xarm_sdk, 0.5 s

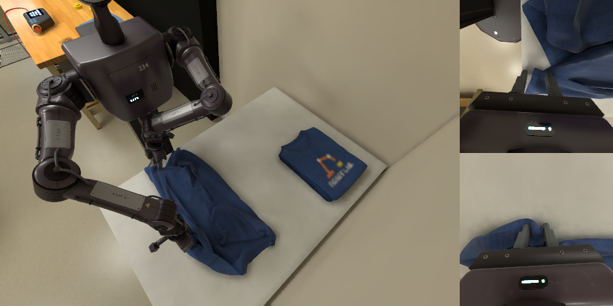R 581 -193 15, 11 0 -99, -99 -3 -11, 30. L 193 -93 16, 8 -25 -96, 100 2 8, 37. Base. Camera 819 -166 942, -41 35 -84, 65 76 0
right.set_servo_cartesian([580.8, -192.8, 15.1, -173.4, -0.2, -88.1])
right.set_gripper_position(229)
left.set_servo_cartesian([193.3, -92.9, 16.1, 175.5, 14.8, 90.2])
left.set_gripper_position(288)
base.move(0.0, 0.0, 0.0)

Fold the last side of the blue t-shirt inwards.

right.set_servo_cartesian([588.5, -193.4, 13.5, -171.9, -0.3, -88.1])
right.set_gripper_position(117)
left.set_servo_cartesian([201.7, -93.5, 13.5, 174.3, 14.9, 90.4])
left.set_gripper_position(122)
base.move(0.2, -0.1, 0.0)
